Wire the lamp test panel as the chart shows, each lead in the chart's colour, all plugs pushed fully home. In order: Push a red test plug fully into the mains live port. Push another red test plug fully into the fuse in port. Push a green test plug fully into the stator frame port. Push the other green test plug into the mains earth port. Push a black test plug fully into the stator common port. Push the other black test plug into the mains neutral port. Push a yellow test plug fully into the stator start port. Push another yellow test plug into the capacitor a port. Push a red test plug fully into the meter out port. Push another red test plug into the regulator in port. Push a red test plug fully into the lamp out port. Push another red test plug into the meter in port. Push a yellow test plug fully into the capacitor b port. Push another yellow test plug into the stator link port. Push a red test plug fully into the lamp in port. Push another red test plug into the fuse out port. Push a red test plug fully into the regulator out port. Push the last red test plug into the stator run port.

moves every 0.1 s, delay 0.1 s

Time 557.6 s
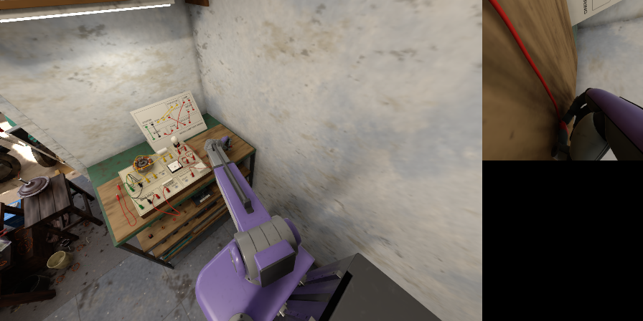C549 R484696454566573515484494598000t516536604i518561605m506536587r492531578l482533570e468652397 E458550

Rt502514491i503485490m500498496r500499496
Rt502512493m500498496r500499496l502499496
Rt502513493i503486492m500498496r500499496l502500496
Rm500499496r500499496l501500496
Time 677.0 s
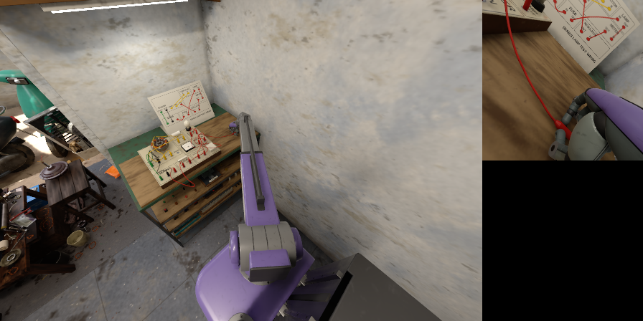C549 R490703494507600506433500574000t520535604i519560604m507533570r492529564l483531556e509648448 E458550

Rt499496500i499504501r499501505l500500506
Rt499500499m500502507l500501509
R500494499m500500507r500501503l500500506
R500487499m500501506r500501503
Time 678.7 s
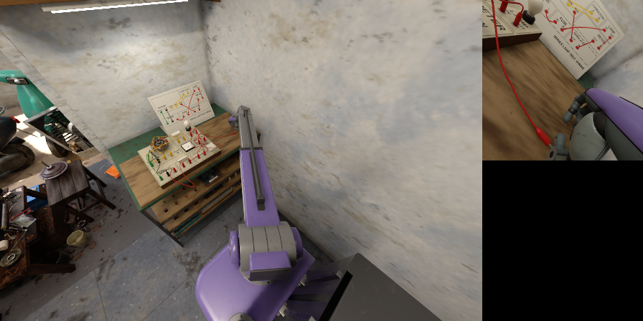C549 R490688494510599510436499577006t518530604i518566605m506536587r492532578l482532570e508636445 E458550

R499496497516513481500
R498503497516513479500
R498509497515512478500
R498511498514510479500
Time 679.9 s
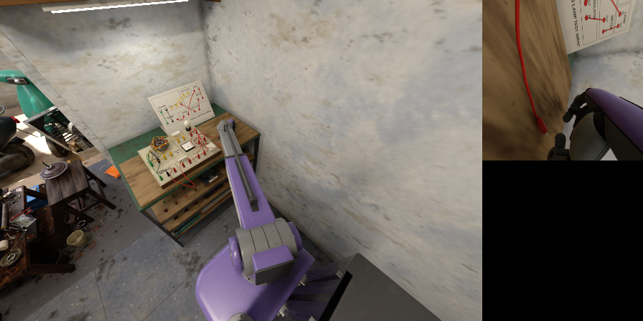C549 R492692494560573532458495591006t518530604i518566605m506536587r492532578l482532570e482649430 E458550

R500512499
R500517499500502500500
R500517499
R500514499
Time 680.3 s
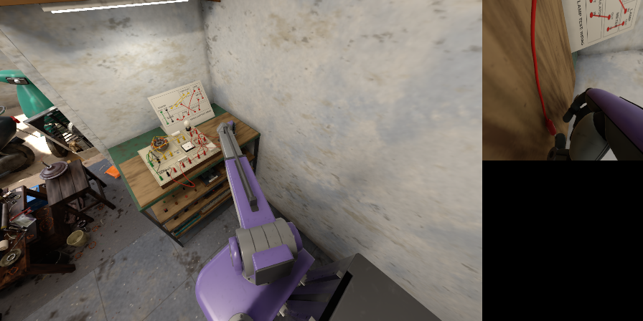C549 R492696494561573531460495591006t518530604i518566605m506536587r492532578l482532570e481653430 E458550

R500510499
R500507499
R500506499
hold
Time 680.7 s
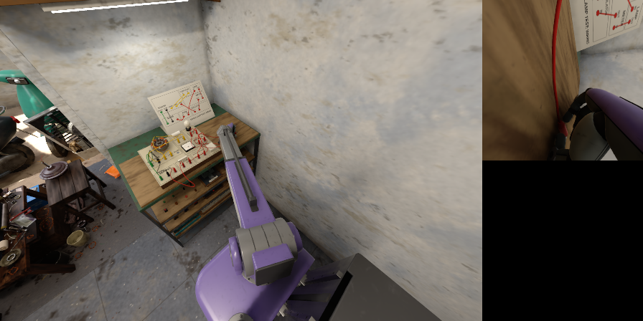C549 R492701493561573530460495592006t518530604i518566605m506536587r492532578l482532570e481657430 E458550

R501502500
Rt501501501i500498500
Rt501504501i501495499
hold
Ri501495499
Rt501503500i500495499
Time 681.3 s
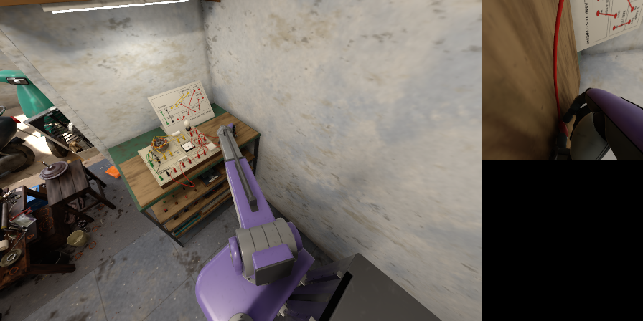C550 R490700486561573531460495591003t516532604i518564605m506536587r492532578l482532570e480656422 E458550

hold
Ri501495499
Rt501502500
Rt501503500i501495499
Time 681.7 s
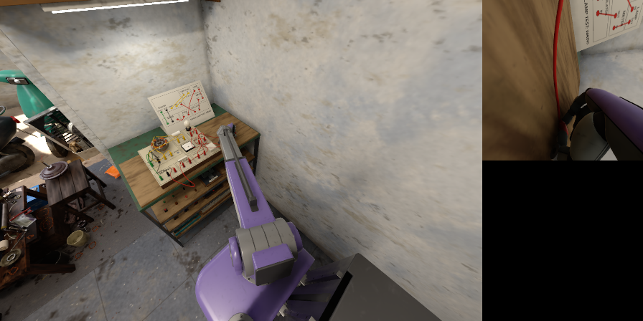C550 R490700486561573531460495591000t516535604i518561604m506536587r492532578l482532570e480656422 E458550

Ri501495499
Rt501499500i500499499
Rt501504497i501494496m500499498r500499498l501500499
Rt502510494i502488493m500498496r500499496l501499497
Rt502514492i503485490m500498496l502499496
Ri503486492m500498496r500499496l502499496
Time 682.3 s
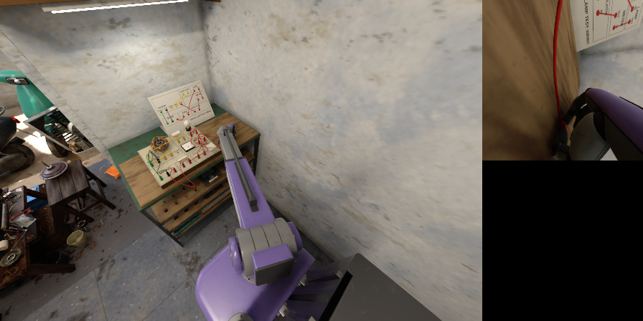C550 R490700486561573531460495591000t517537602i519559603m506535585r492531577l482532569e480656422 E458550

Rt502514492i503486491m500498496r500499496l502500496
Rm500499496r500499496l501499496
Rm500499496r500499496l501499496
Rm500499496r500499496l501499496
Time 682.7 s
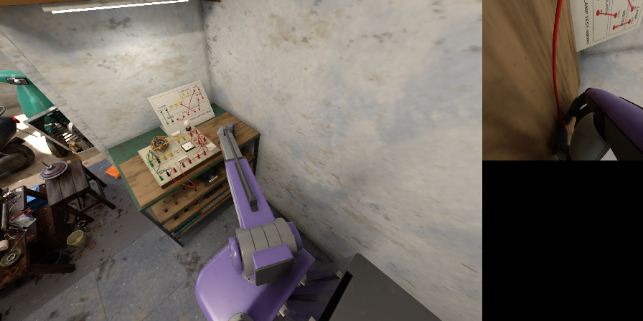C550 R490700486561573531460495591000t517538603i519559603m506533580r492530572l484531563e480656422 E458550

Rm501499496r500499496
R501499499i503486492m501499496r500499496
R501495499t502512492i502487492m500499496r500499496l500501499
R498485498500501501500m500500497r500500496
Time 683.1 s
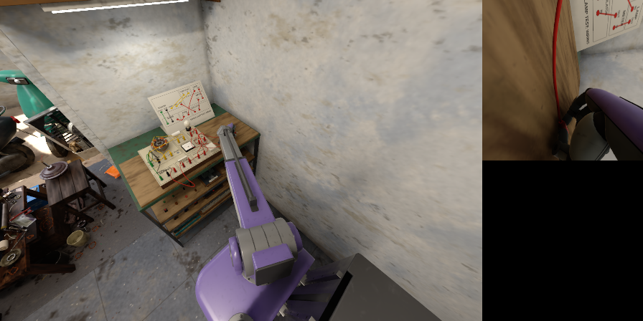C550 R490700486561573531460495591000t517538603i519559603m507532575r492528568l484530559e480656422 E458550

R494472495501503502500t502508495i502491495m500500497l500501499
R487460489502507506500t502504497i499495497r500500497l500501499
R478453481504513512500m500501498
R472451477505519516500t501505497r499500497
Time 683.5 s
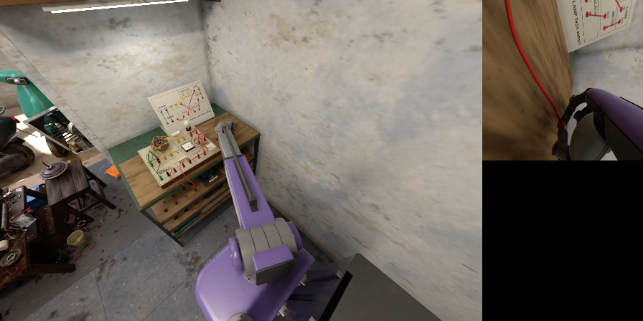C549 R489693492560575529465492593000t517538603i521558604m507532571r492528565l483531557e478649428 E458550

R471454476506521518500t501507496i501493496
R471459477506522518500t501508495i501492495
R471463477507522518500t501509495i501491495r500501499
R471467478507522518500t501510494i501490494
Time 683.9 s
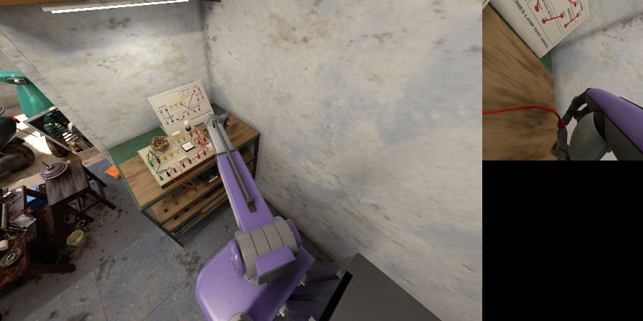C550 R476673474546586521494479598000t518537603i520558604m507533570r492528564l483531556e467631413 E458550

R471470477508522518500t501512493i502489493
R470476476508522517500
R469479475509522517500t502513492i502488493
R468483474510522518500
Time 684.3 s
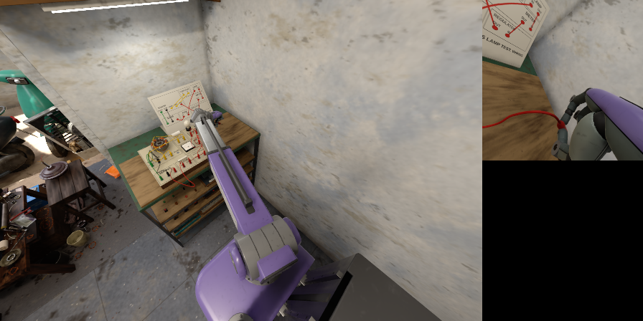C550 R465662466532593519525472593000t517538603i521558604m507533570r492529564l483531556e455621406 E458550

R467487474510522518500
R466492474510521517500
R464495473511521517500
R464499472511521517500
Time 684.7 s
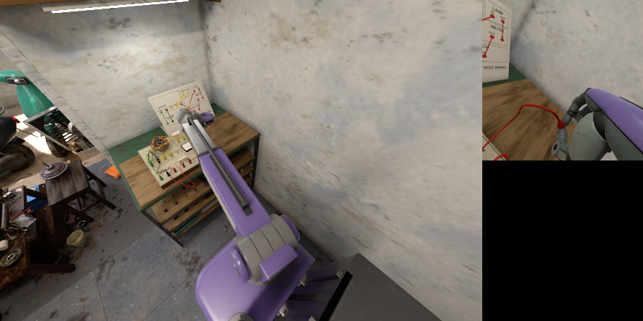C550 R449656455513595527561471574000t517538604i519558604m507533570r492529564l483531556e442616398 E458550

R462501470512520518500
R460504469512519518500
R458507468513518519500
R456511467513518519500
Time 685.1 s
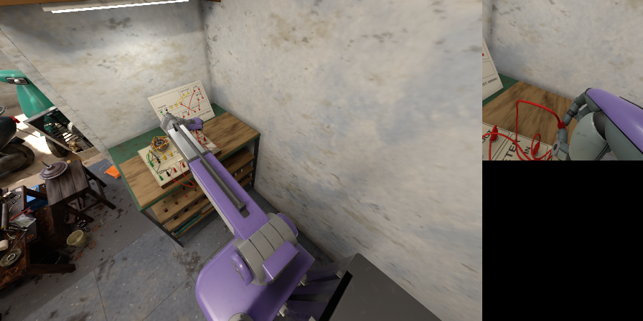C550 R436656445501592539582477552000t517538604i519558604m507533570r492529564l483531556e428617387 E458550

R455514466513518519500
R453518465513518519500
R451524463512518519500
R454528465511516517500
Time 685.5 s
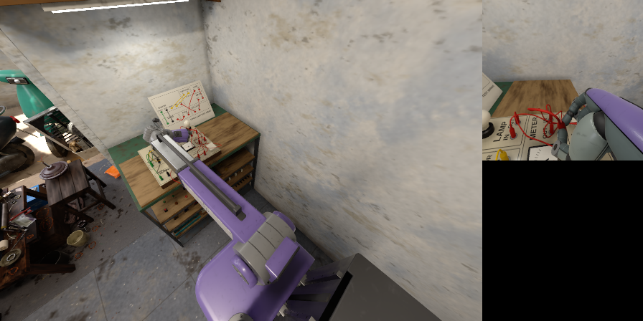C550 R415661431490580559597496523000t517538604i519558604m507533570r492529564l483531556e412623375 E458550

R460531469509513513500
R472530478506509509500
R486526489503505506500
R497518497
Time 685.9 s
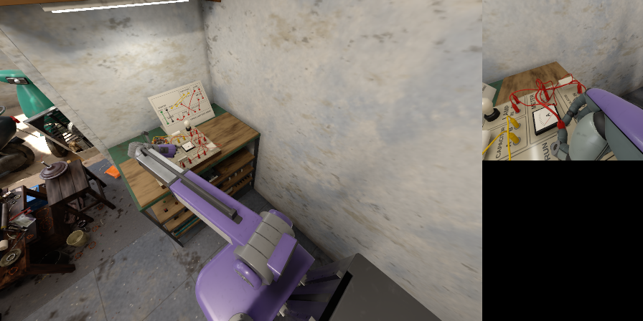C550 R400671420488569571599512506000t517538604i519558604m507533570r492529564l483531556e397634365 E458550

R501509500t502512492i502490495
Rt502508495i501494497
Rt501506496i500496498
hold
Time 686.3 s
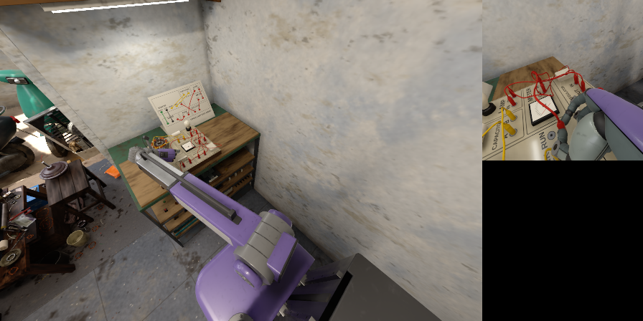C550 R397678419487568573599515503000t518538604i521558604m507533570r492529564l483531556e396639364 E458550

hold
hold
R502499500
R503499501
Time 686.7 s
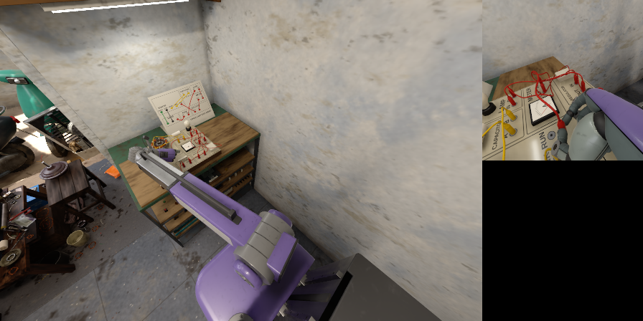C550 R397678419487568572599515503000t518538603i519559604m507533570r492529564l483531556e396638364 E458550

hold
hold
hold
R501500507
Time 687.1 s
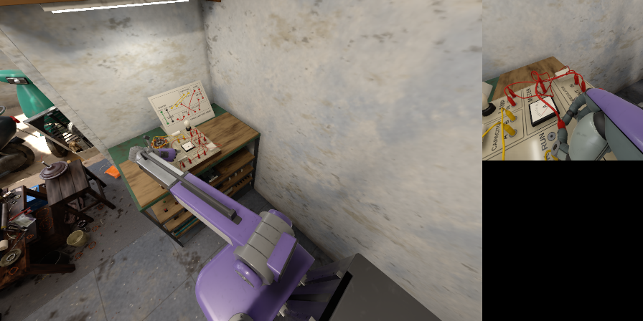C550 R398678419487568572599515503000t518537603i519559604m507533570r492529564l483531556e396638364 E458550

R502502515500500499500
R503505521500500498500
R503507519499500497500
R502507515
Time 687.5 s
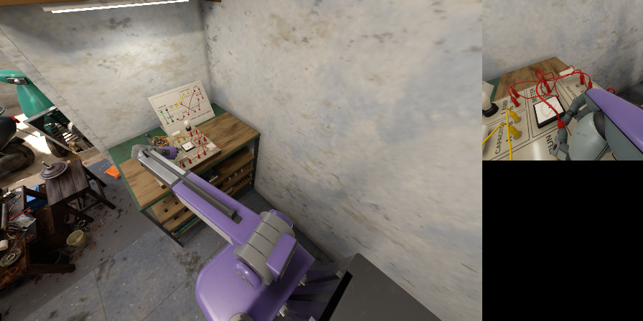C550 R398679425489568572599513503000t518538603i519559604m507533570r492529564l483531556e396640369 E458550

R502507510500500499500
R502506505
R502505501
R501503499
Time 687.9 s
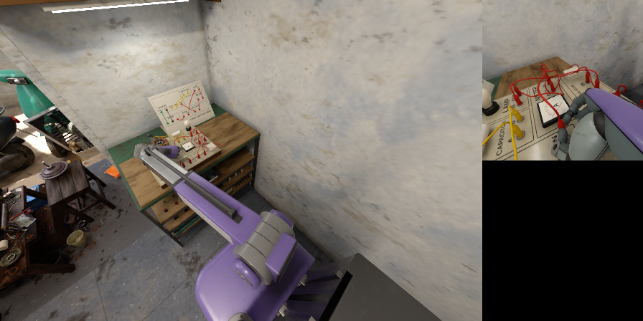C550 R398683429490569572599512503000t518538603i519559604m507533570r492529564l483531556e395643374 E458550

R501502499t501505498i501493496
R501502499
Rt500506497
R501501500t500508496i501492495
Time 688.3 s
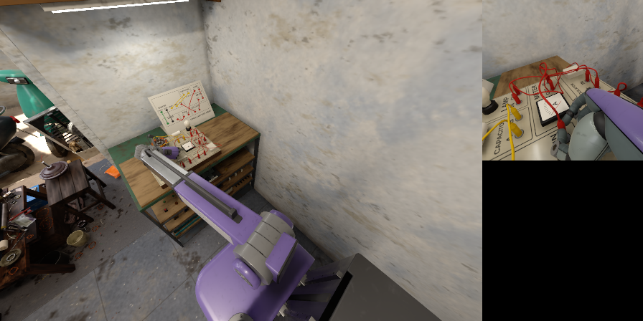C550 R398684428490569572599512503000t518537604i519558604m507533570r492529564l483531556e395644374 E458550

R501501500t501510495i502491494
Rt501511494i502490494
Rt501512493i502489493
Rt501513492i502488492
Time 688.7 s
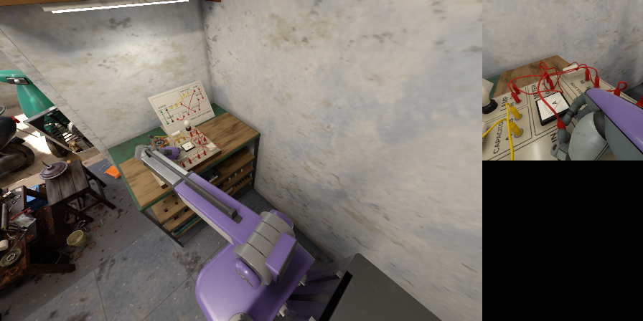C550 R398684428490569572599512503000t518537604i519558603m507533570r492529564l483531556e395645374 E458550

hold
hold
hold
hold
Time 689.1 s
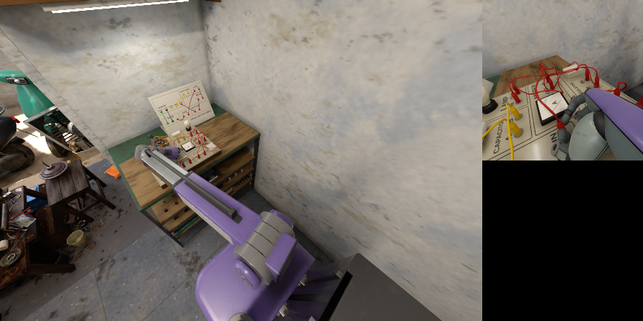C550 R398684428490569572599512503000t518537604i521557603m507533570r492529564l483531556e395645374 E458550

R502500500
R502501500
hold
R501501500
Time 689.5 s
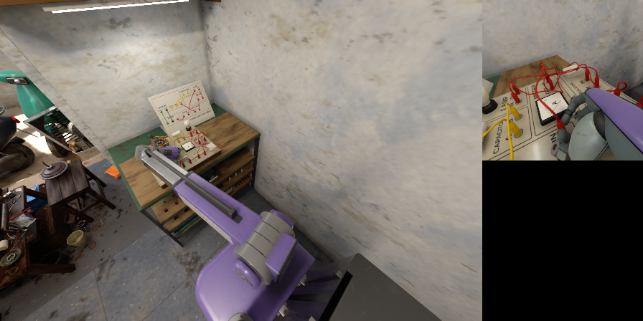C550 R398684428490569572599512503000t518537604i521557603m507533570r492529564l483531556e395645374 E458550

hold
hold
R502499501
R502495501
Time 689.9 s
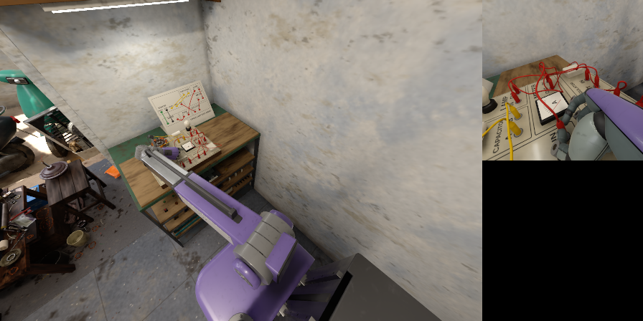C550 R398685428490569572599512503000t518537604i521557603m507533570r492529564l483531556e395645374 E458550

R502492500
R501490500
R501492500t501512494i500490494
Rt501508496i499493496
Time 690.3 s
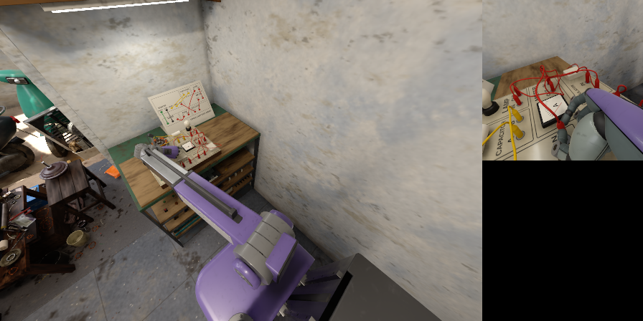C550 R398682429490569572599512503000t517537604i521557603m507533570r492529564l483531556e395643374 E458550

Rt501506497i499494497
hold
hold
hold
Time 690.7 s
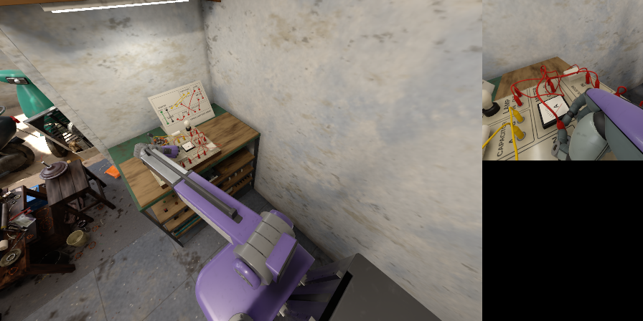C550 R398682429490569572599512503000t517537604i519557604m507533570r492529564l483531556e395642374 E458550

R501500499
hold
R501501500501500500500
R502501500
R502500500
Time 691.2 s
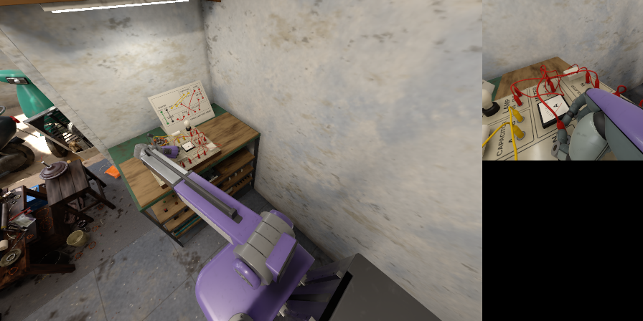C550 R398682429490568572599512503000t517537604i519557604m507533570r492529564l483531556e395643373 E458550

R501498500
R501499500
R501502500
R501503500
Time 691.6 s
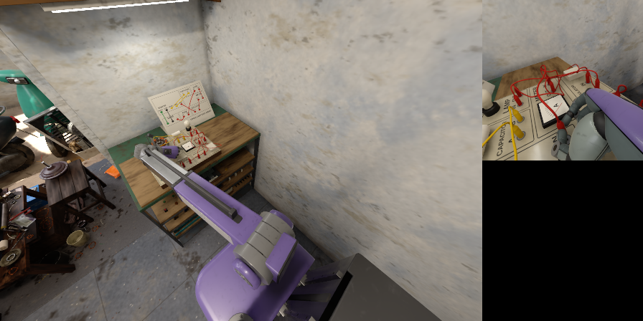C550 R398682429490568573599512503000t517537604i519557604m507533570r492529564l483531556e395643373 E458550

R501502500
R501501499
R502501499
R501501500
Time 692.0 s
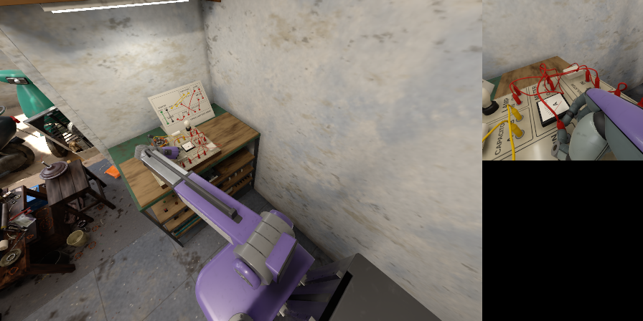C550 R398684429490568573599512503000t517537604i519557604m507533570r492529564l483531556e395644373 E458550

R501501500
Rt501508496i502493496
Ri501493496
Rt501509495i501492495
